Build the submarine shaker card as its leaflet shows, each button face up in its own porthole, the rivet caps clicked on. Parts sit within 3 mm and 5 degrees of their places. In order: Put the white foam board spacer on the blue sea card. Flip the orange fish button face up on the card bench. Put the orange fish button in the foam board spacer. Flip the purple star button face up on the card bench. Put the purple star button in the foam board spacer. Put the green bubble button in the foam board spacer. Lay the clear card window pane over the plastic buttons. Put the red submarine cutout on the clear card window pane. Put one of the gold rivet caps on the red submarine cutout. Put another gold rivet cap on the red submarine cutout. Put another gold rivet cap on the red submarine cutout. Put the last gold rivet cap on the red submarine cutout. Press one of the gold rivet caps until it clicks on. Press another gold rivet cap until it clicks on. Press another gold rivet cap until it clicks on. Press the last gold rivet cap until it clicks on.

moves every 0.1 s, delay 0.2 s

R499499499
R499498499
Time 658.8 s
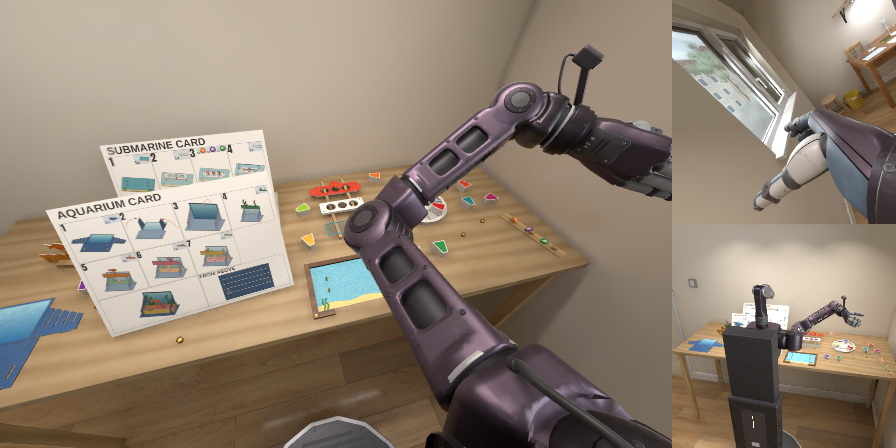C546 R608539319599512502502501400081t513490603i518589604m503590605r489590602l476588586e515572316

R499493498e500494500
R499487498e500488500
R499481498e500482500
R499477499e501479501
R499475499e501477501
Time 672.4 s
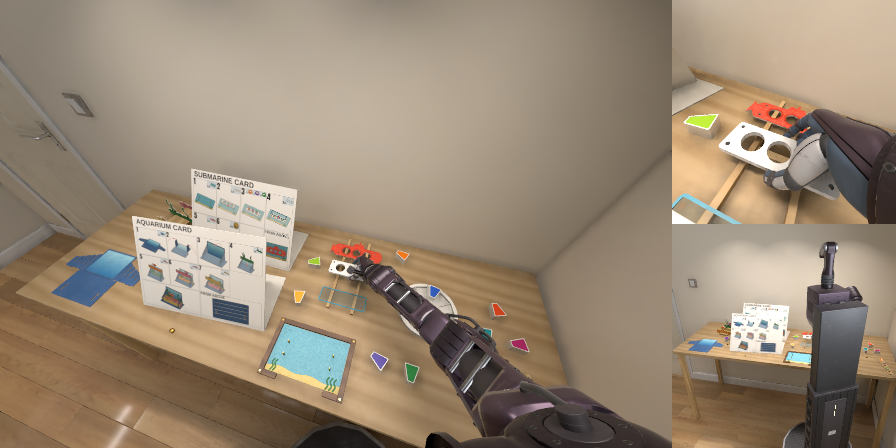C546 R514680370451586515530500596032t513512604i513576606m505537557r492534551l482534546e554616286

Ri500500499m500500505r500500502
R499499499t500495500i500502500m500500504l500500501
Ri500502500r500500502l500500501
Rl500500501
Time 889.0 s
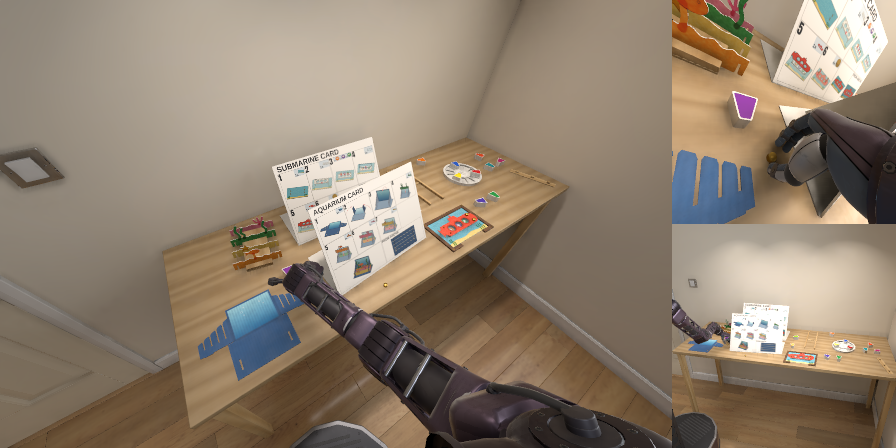C546 R477675356499600501518500598022t513522604i520557605m506557605r492534555l482533550e522617286

R500505499e499498503
hold
hold
hold
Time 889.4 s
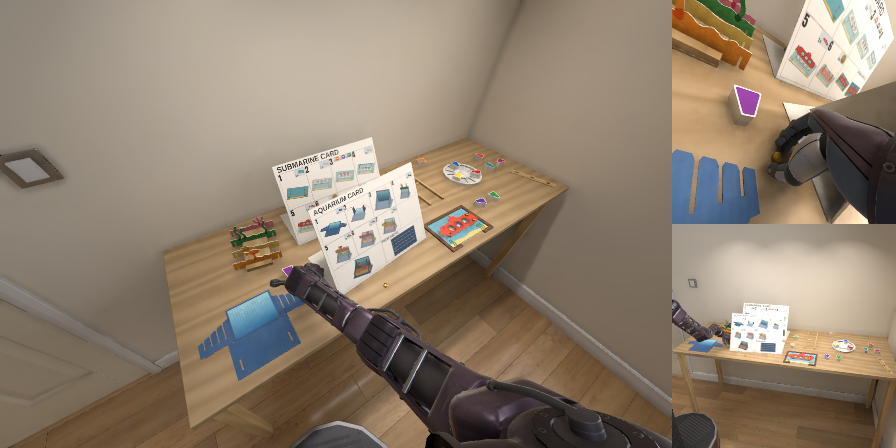C546 R477678357499600501518500598022t513522604i520557605m506557605r492534555l482533550e521615288

hold
Rt500504500i500496500m500496500
hold
Rt500505500i500496500m500496500
Rt500505500i500495500m500496500
R500501500t500505500m500496500
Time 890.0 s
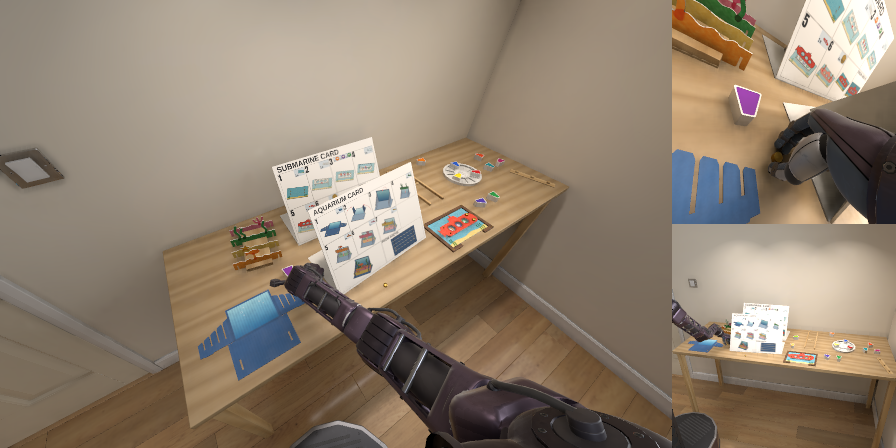C545 R477678357498600501518500598017t513524605i520554605m506554605r492534555l482533550e521615289

Rt500505500i500495500m500496500
Rt500506499i500495500m500496500
Rt500507499i500495500m500495500
Rt500502499i500499500m500497500
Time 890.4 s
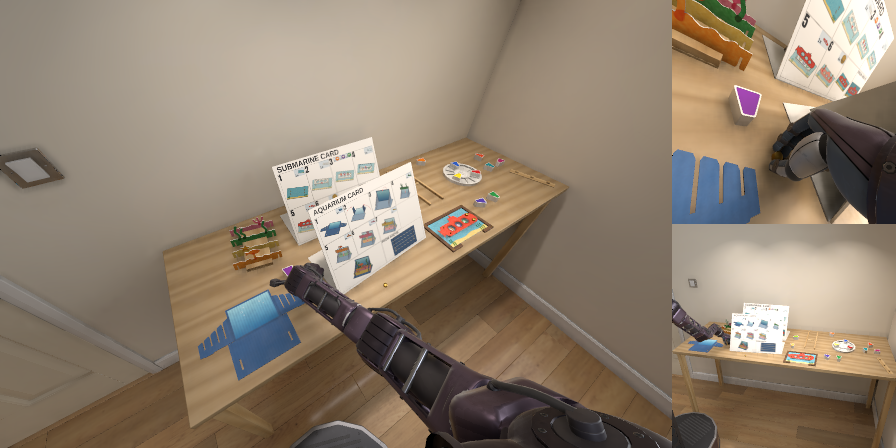C545 R477678358498600501518500598009t513527605i520548605m506549605r492534555l482533550e521615289

Rt501508498i499498499m499498499l500500499
Rt501514496i498495498m499496498r500500498l500500498
Rt502518494i498493497m499495497
Rr500500497l500500498
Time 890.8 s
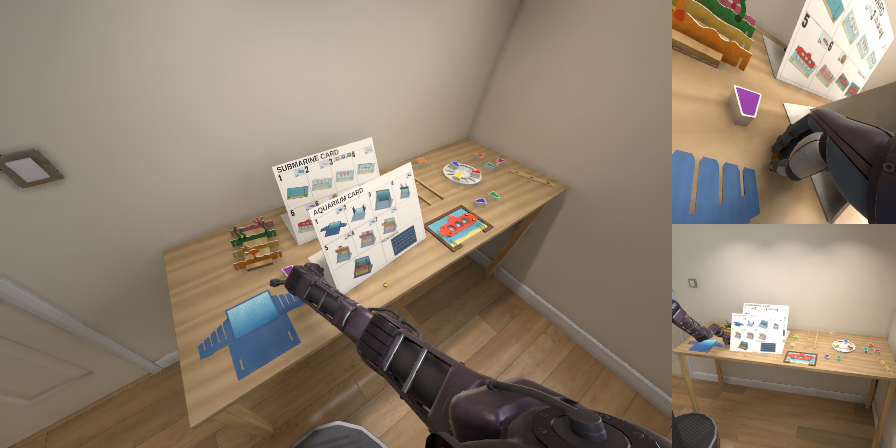C546 R477678358498600501518500598007t513528605i520547605m505547605r492534555l482533550e521615289

Ri498492497m500493496l500500498
Rt501515495m500492496r500500498
Rr500500498l501500498
hold
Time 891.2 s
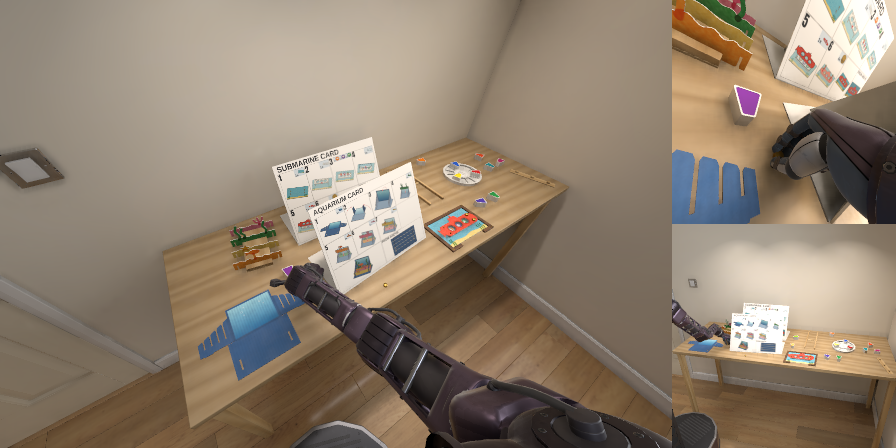C546 R477678357498600501518500598004t513530604i520546605m505548605r492534552l482533547e521615289

R498495497501499501500r500500498l500500498
R494484493503497502500
R491475486506495504500r499500498l500500498
R491471477508492506500
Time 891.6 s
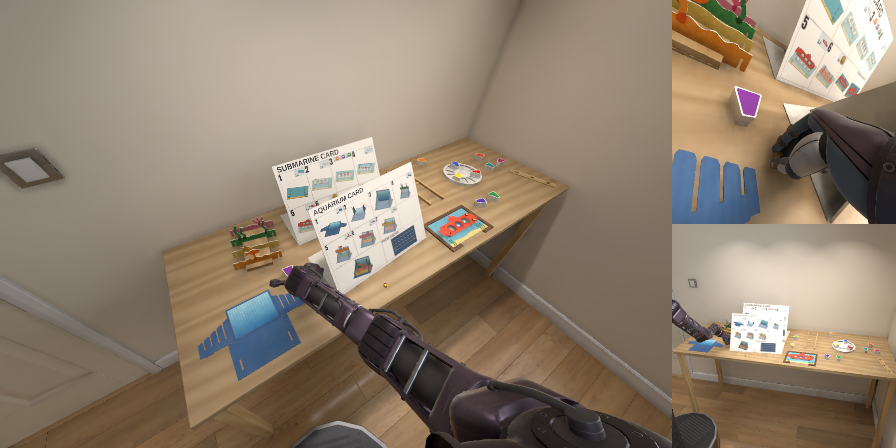C546 R477677357497600501517499598004t513530605i520546605m505547605r492534550l482533545e522615288

R500473469509490506500
R515480465508490505500t500515495r500501499l500501499
R528487467506490504500
R537491473502491502500e556503483
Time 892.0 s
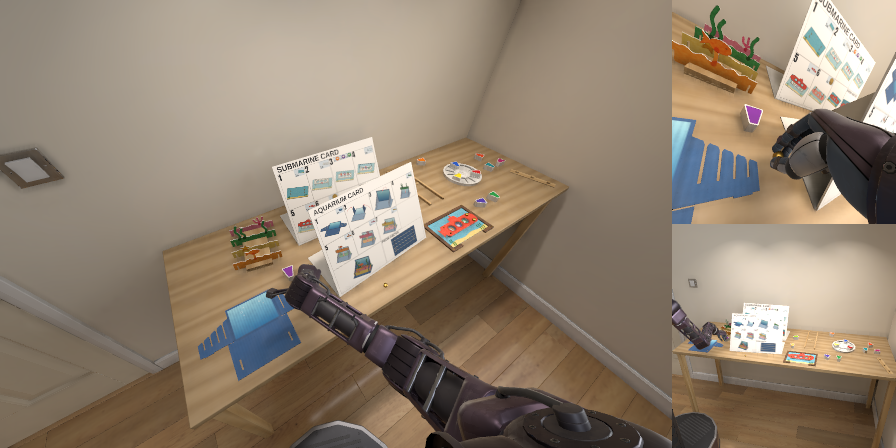C546 R476666348489599512506489599004t513530605i520546605m505547605r491534548l482533544e533621281

R542492482499492500500e554494491
R545492490497492497500e551488498
R546494500496492496500e547482503
R546498508495492495500r500501499l500501500
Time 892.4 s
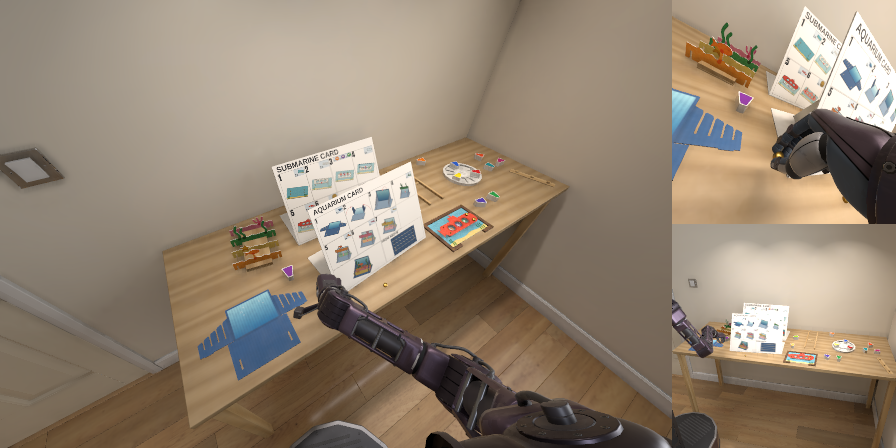C546 R491662338486598513494486599004t512530605i520546605m505548605r492534548l482534543e554623274

R544501515495492495500
R542504520496492495500
R539506524496493495500
R536508526497493495500
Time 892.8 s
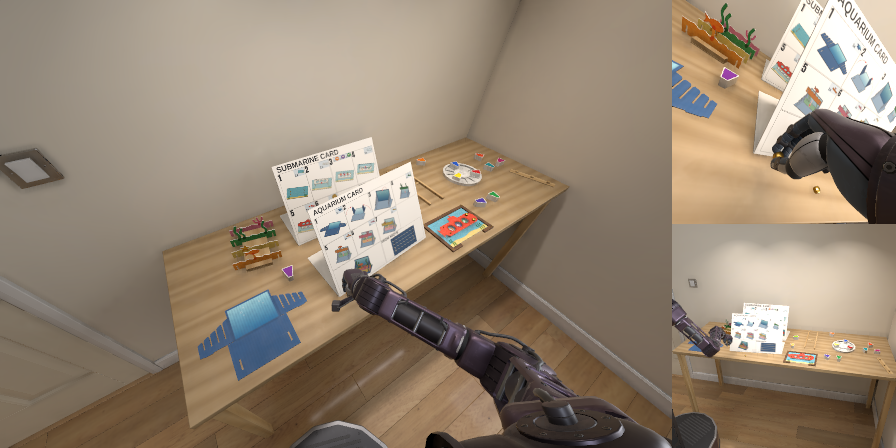C546 R510661341491599505482493598004t512530605i520546605m505548605r492535547l482535543e571615276

R529507523498494496500
R521505518498496497500
R512503511499498498500
hold
